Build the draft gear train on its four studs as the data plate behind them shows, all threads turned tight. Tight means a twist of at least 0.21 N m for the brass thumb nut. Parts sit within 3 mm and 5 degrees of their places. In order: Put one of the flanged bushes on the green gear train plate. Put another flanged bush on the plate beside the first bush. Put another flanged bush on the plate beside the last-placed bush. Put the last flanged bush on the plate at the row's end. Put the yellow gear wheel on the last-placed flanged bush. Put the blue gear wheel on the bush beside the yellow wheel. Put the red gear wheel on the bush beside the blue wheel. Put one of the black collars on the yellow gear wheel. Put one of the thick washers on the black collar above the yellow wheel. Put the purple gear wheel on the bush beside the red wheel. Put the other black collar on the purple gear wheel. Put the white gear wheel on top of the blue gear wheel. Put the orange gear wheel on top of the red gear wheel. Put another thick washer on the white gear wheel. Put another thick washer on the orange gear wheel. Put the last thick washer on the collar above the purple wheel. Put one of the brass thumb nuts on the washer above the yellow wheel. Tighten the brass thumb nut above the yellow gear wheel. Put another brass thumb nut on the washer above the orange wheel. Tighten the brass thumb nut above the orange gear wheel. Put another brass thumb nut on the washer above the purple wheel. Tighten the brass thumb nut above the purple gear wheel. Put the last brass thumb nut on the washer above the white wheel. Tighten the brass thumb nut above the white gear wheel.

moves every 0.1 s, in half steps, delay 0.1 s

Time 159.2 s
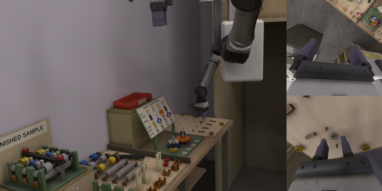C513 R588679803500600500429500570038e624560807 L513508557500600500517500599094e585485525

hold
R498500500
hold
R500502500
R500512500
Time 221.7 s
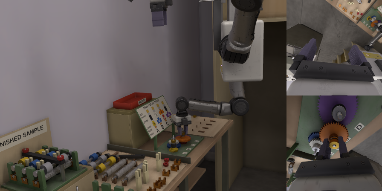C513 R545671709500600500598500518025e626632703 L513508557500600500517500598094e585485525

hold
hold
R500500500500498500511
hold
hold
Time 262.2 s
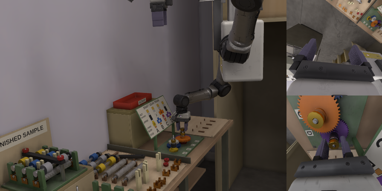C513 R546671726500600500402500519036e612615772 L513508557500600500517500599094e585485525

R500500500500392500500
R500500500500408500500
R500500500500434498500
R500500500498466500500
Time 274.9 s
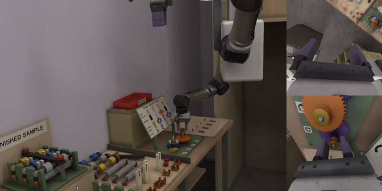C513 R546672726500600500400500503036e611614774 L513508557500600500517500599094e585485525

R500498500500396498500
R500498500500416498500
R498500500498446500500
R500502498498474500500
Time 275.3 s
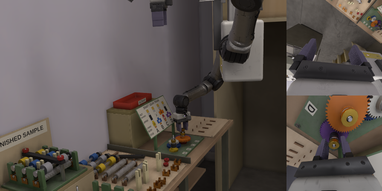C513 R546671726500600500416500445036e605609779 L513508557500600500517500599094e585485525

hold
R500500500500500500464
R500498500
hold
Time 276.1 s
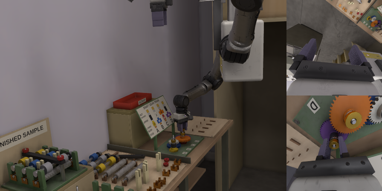C513 R546671726500600500418500443025e605609780 L513508557500600500517500599094e585485525

R500500500500526500500
R498500500500568500500
R498500500500598500500e535532466
R498500500500606500500
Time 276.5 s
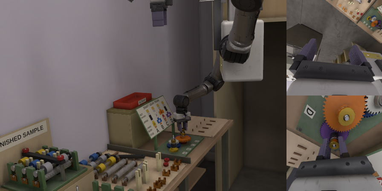C513 R546671726500600500402500479025e609612776 L513508557500600500517500599094e585485525

R498500500500608500500
R498500500500608500500
R498500500500608500500
R498500500500606500500
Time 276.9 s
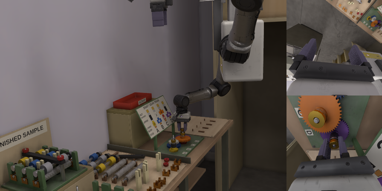C513 R546672726500600500415500552025e616619767 L513508557500600500517500599094e585485525

R498500500500608500500e535538431
R498500500500608500500
R498500500500608500500
R498500500500606500500
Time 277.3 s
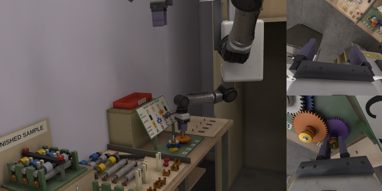C513 R546672726500600500474500597025e623626753 L513508557500600500517500599094e585485525

R498500500500608500500
R498500500500608500500
R498500500500606500500
R498500500500606500500
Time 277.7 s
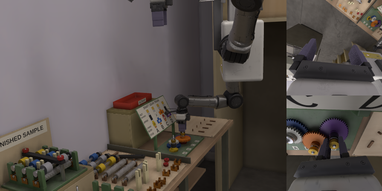C513 R546672726500600500548500588025e627631735 L513508557500600500517500599094e585485525

R498500500500596500500
R498500500500578500500
R498500502500558500500
R498500502500546500500
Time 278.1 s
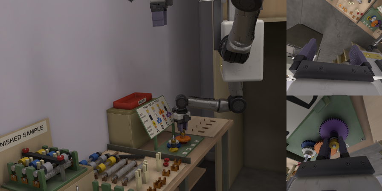C513 R546672726500600500588500548025e627633719 L513508557500600500517500599094e585485525

R498500502500538500500
R498500500500532500500
R500500500500524500500
hold
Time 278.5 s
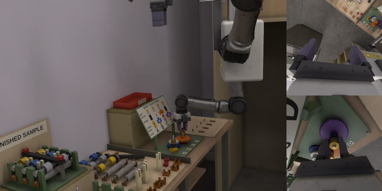C513 R546672726500600500596500529026e626633713 L513508557500600500517500598094e585485525

hold
R500500500500502500514
hold
hold
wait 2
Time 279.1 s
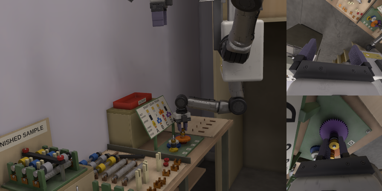C513 R546672726500600500596500527033e626633713 L513508557500600500517500599094e585485525

hold
hold
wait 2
R498500500e505500540
Re507498578
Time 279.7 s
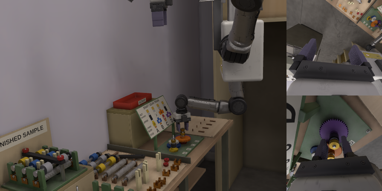C513 R546672726500600500596500527040e627633715 L513508557500600500517500599094e585485525

Re507494598
Re503488597
Re496484596
Re492480593
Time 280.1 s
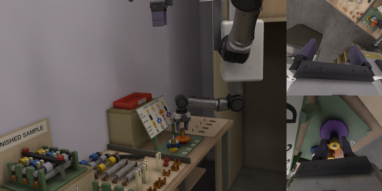C513 R546672726500600500596500527040e627631735 L513508557500600500517500598094e585485525

R500500500e486478592
Re481474591
Re477470587
Re472466582
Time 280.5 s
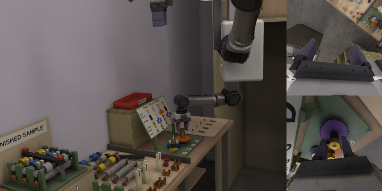C513 R546672726500600500596500527040e623626753 L513508557500600500517500599094e585485525

Re474470570
hold
hold
hold
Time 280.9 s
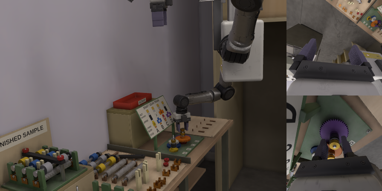C513 R546672726500600500596500527040e619622762 L513508557500600500517500598094e585485525

hold
hold
R500476502
R503454508e497488519
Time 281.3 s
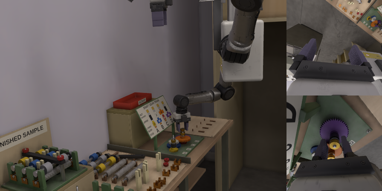C513 R546671726500600500596500527040e619622762 L513508557500600500517500599094e585485525

R505438532
R512440555500496500500
R515458562500482500500
R515478560500470500500
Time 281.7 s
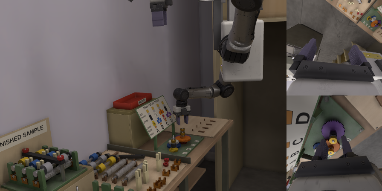C513 R548659733500600500596500529040e621616771 L513508557500600500517500599094e585485525

R515494562500462500500
R516500570500462500500
R520506580500462500500
R521510588500462500500
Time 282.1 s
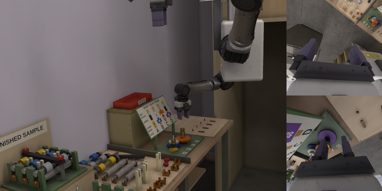C513 R551658747500600500585500553040e625605783 L513508557500600500517500599094e585485525

R520514592500462500500
R518514594500462500500
R518514594500462500500
R518514594500462500500
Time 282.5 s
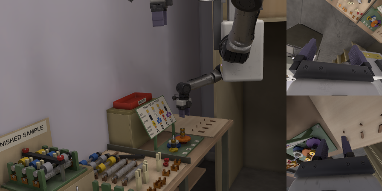C513 R555661765500600500567500574040e629591794 L513508557500600500517500599094e585485525

R516516593500462500500
R512516593500462500500
R511516596500462502500
R511514596500462502500
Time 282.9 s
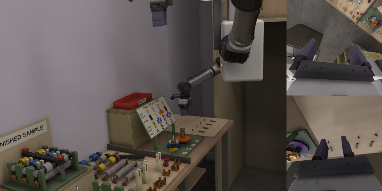C513 R558664785500600499545501589040e630580799 L513508557500600500517500599094e585485525

R510514594502462500500
R508514594502460500500
R504516593500460500500
R504516595500462500500
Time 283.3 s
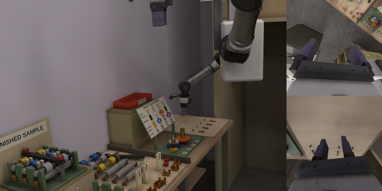C513 R560667804500600500519500598040e628576802 L513508557500600500517500599094e585485525

R502516595500462500500
R500514595502460500500
R499514589502460500500
R498514584500462500500
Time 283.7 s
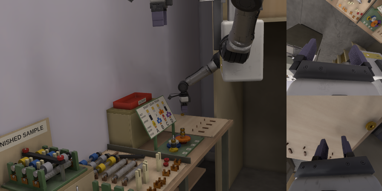C513 R560670824500600500492500600040e623580801 L513508557500600500517500599094e585485525

R499516575500462500500
R500516569500462500500
R499516567502466500500
R499518565502474500500
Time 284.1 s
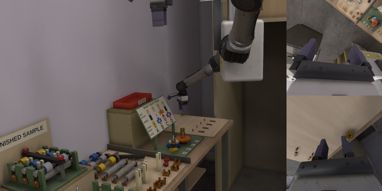C513 R560673840500600499466501594040e615586798 L513508557500600500517500599094e585485525

R497522553502486500500
R498524535
R499520516500498500500
R501514506
